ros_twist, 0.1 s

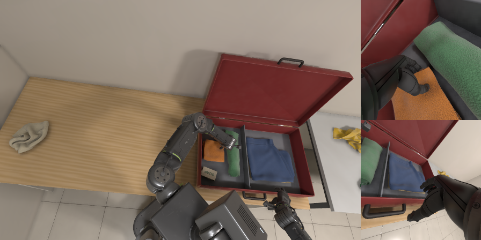R 484 -209 988, 10 2 -99, 98 16 11, 71, tips 13 -2 105, 18 81 105, 3 81 105, -11 81 102, -23 82 89. L 560 164 808, -17 -18 -97, -68 -69 25, 31, tips 13 -20 104, 18 -63 105, 4 -64 105, -10 -68 102, -23 -69 93. Base. Camera -13 129 1965, 38 26 -89, 74 -66 12

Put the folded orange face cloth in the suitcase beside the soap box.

right_twist: {linear: {x: 0.000, y: 0.000, z: 0.000}, angular: {x: 0.00, y: 0.00, z: 0.00}}
right_gripper: {position: 0.070}
right_thumb: {thumb_x: 0.000, thumb_y: 0.000, thumb_z: 0.000}
right_index: {index_x: 0.000, index_y: 0.000, index_z: 0.000}
right_middle: {middle_x: 0.000, middle_y: 0.000, middle_z: 0.000}
right_ring: {ring_x: 0.000, ring_y: 0.000, ring_z: 0.000}
right_little: {little_x: 0.000, little_y: 0.000, little_z: 0.000}
left_twist: {linear: {x: 0.004, y: 0.008, z: 0.004}, angular: {x: -0.06, y: 0.05, z: -0.16}}
left_gripper: {position: 0.050}
left_thumb: {thumb_x: -0.002, thumb_y: 0.035, thumb_z: -0.004}
left_index: {index_x: 0.000, index_y: -0.018, index_z: -0.001}
left_middle: {middle_x: -0.005, middle_y: -0.030, middle_z: -0.001}
left_ring: {ring_x: 0.000, ring_y: 0.000, ring_z: 0.000}
left_little: {little_x: -0.008, little_y: -0.015, little_z: -0.006}
cmd_vel: {linear: {x: 0.000, y: 0.000}, angular: {z: 0.00}}
